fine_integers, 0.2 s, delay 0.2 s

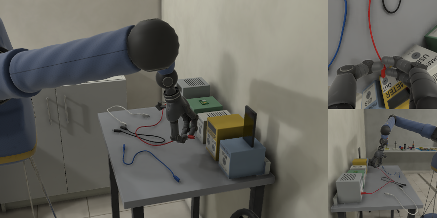R 705 -242 68, 30 0 -95, 76 60 24, 0, tips 0 -9 159, 15 7 160, -15 18 159. Camera 181 -1455 778, 31 86 -41, 94 -34 0
70456,-24229,6755,12762,25598,1963,0,0,-869,15855,1517,696,15996,-1517,1773,15908

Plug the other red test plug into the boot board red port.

71166,-14214,6810,7046,27640,1374,0,0,-57,15352,1517,-114,15600,-1517,1339,15696
